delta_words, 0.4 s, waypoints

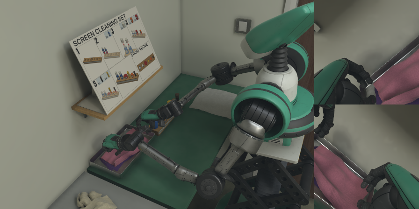R -115 937 1126, -28 95 11, -88 -30 36, 22, tips 15 28 124, 24 66 125, 6 66 125, -10 40 66, -21 39 60. L -248 933 982, -24 95 19, 75 31 -58, 22, tips 15 -28 124, 24 -65 126, 6 -65 125, -10 -40 66, -22 -39 59. Base. Camera 1029, -3 57 82, 100 5 0

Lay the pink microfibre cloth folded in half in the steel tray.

R left 2 away 2 tipright 1 open 13t500491500i500509500m500509500r500500500l501500499 L right 0 tipaway 0 open 1t500500500i500500500m500499501r500500500l501500500 B500500500
